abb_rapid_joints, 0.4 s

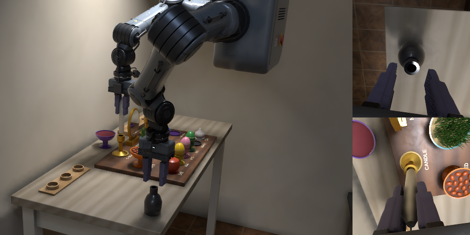R joints 95 -5 -113 82 -68 8 83, 442 70 196, 0 0 -100, -100 -8 0, 19. L joints 75 96 -126 139 -49 -35 26, 153 371 113, 0 0 -100, 100 -5 0, 42. Torso joints 668. Base. Camera -281 1340 634, 35 -89 -30, -92 -38 7
T_ROB_R: MoveAbsJ [94.6,-4.9,-112.9,82.2,-67.6,7.6,83.0], vmax, fine, tool0;
T_ROB_R: g_MoveTo 19.2;
T_ROB_L: MoveAbsJ [74.7,95.8,-126.3,138.9,-49.1,-34.9,26.2], vmax, fine, tool0;
T_ROB_L: g_MoveTo 41.8;
Set_torso [668.0];
Set_base [0.0,0.0,0.0];

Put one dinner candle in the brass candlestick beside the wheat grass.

T_ROB_R: MoveAbsJ [94.3,-4.9,-113.1,81.9,-67.5,7.3,82.7], vmax, fine, tool0;
T_ROB_R: g_MoveTo 14.6;
T_ROB_L: MoveAbsJ [74.2,95.0,-126.8,138.2,-47.8,-35.2,25.7], vmax, fine, tool0;
Set_base [-0.1,0.0,0.0];
